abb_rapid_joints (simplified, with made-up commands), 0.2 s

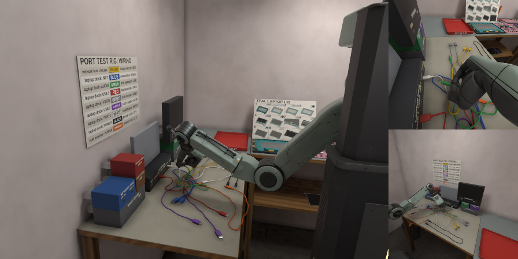R joints -82 32 84 -37 -102 110, 304 623 59, 11 45 -88, 86 -49 -14, 0, tips 22 47 128, 25 66 130, 8 54 76, -13 51 67. Torso joints 565. Base. Camera -743 310 545, 94 23 -27, 24 -97 1
MoveAbsJ [-81.7,32.0,84.1,-37.3,-102.2,109.8], v10, fine, tool0;
g_MoveTo 0.0;
Set_thumb [22.1,46.6,127.5];
Set_index [24.8,65.7,130.2];
Set_middle [8.4,53.8,76.1];
Set_ring [-13.3,50.7,67.3];
Set_torso [565.2];
Set_base [0.0,0.0,0.0];

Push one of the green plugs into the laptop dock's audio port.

MoveAbsJ [-84.0,27.4,90.4,-33.8,-97.4,101.2], v300, fine, tool0;
Set_thumb [23.4,53.4,123.3];
Set_index [26.5,57.4,125.4];
Set_middle [8.4,53.5,76.4];
Set_ring [-13.3,50.7,67.2];
